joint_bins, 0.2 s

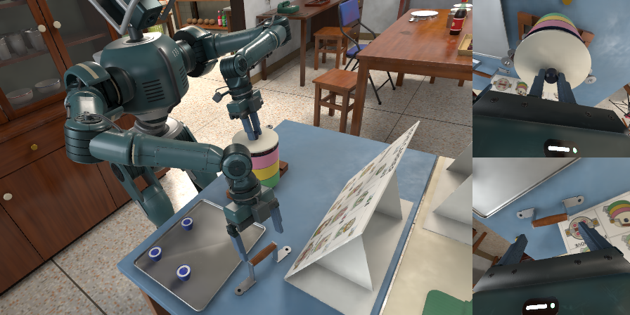R joints 95 31 -110 70 -92 66 -126, 622 -225 111, 26 -5 -97, 22 98 1, 101. L joints 101 26 -95 113 -96 85 -92, 423 47 198, 25 0 -97, -1 100 0, 25. Torso joints 349. Base. Camera 899 -582 667, -55 61 -57, 79 61 -11

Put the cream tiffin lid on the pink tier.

128 128 128 128 128 128 128 235 126 128 127 128 126 127 129 28 128 128 128 128
